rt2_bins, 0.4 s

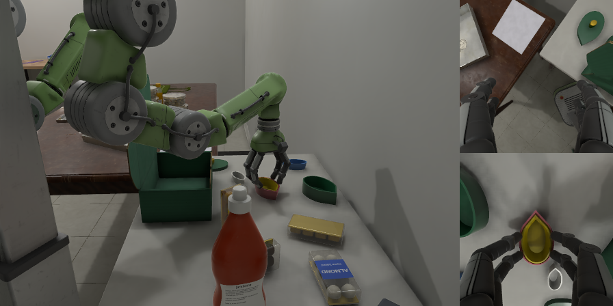R 462 -297 43, 0 0 -100, -78 63 0, 45, tips 18 -30 147, 18 31 147, -18 31 147, -18 -31 147. L 430 195 208, 34 0 -94, -43 -89 -16, 126, tips 18 74 147, 18 -74 147, -18 -74 147, -18 74 147. Base. Camera -399 -627 473, 83 43 -36, 46 -89 -1

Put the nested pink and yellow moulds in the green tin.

0 129 125 139 128 128 128 202 128 133 127 128 121 126 128 121 126 128 135 126 128 128 128 128 128 128 0 128 128 128 128 128 128 128 128 128 128 128 128 128 128 128
